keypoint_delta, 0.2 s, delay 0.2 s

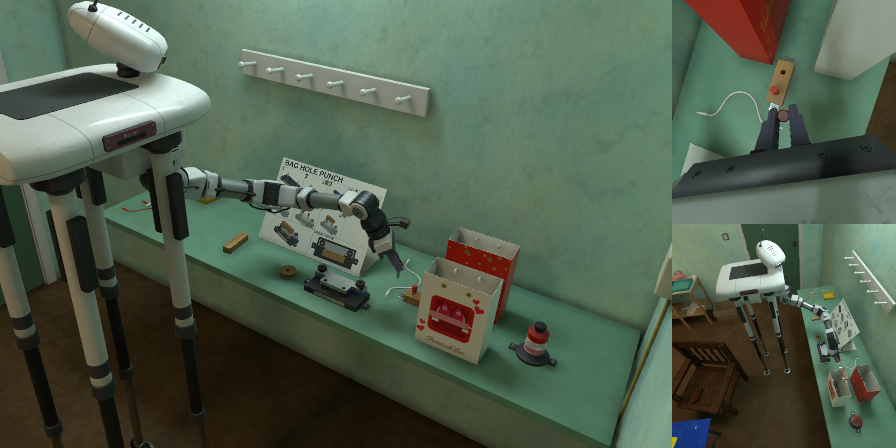R 226 932 1397, 51 86 -3, -7 0 -100, 15. Base. Camera 1834, 2 50 87, 100 -4 0

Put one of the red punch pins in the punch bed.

R390499506499500485501500513 B500500500
